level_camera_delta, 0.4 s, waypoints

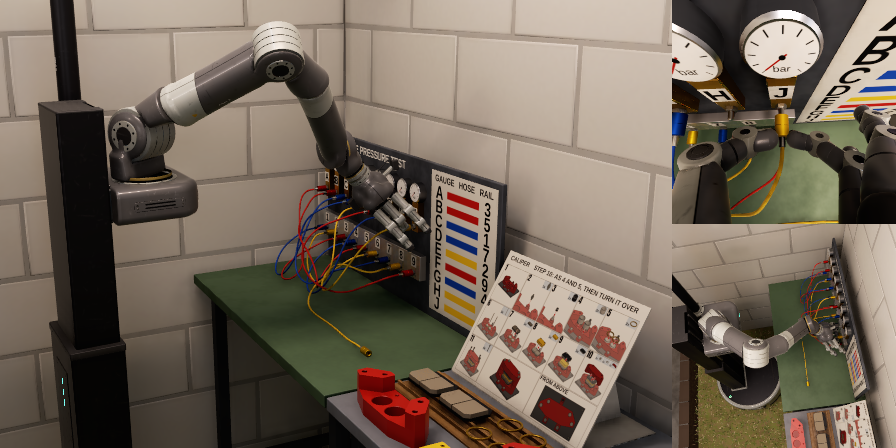R 164 590 2197, 60 77 22, 34 0 -94, 9, tips 0 -19 159, 30 94 176, 0 13 161, -30 94 177. Base. Camera 830, 0 26 97, 100 1 0

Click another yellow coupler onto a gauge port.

R518499508500500500491t500515491i500500500m500478486r500501500 B500500500
